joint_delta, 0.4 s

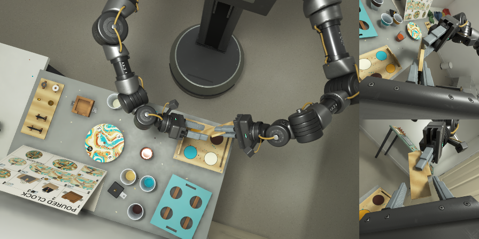R joints 92 12 -120 61 24 46 -139, 650 75 355, -10 97 -21, 49 23 84, 64. L joints 80 38 -61 87 -64 17 -74, 629 129 365, 19 -80 -57, -65 -54 54, 8. Torso joints 855. Base. Camera 761 16 1344, -13 -3 -99, -32 95 1

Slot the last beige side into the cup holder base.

R495521506479506539503500 L496503500510504484507492
